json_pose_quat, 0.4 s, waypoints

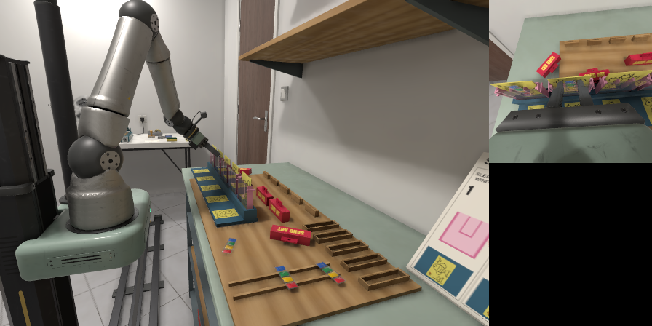R 396 355 133, 75 3 -66, 4 -100 0, 27. Base. Camera 219 -665 364, 28 93 -26, 96 -28 3
{"arm": {"position": [0.396, 0.355, 0.133], "rotation": [0.007, -0.912, -0.018, -0.410], "gripper": 0.027}, "base": [0.000, 0.000, 0.000]}

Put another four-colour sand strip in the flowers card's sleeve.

{"arm": {"position": [0.391, 0.355, 0.138], "rotation": [0.006, -0.912, -0.018, -0.409], "gripper": 0.037}}
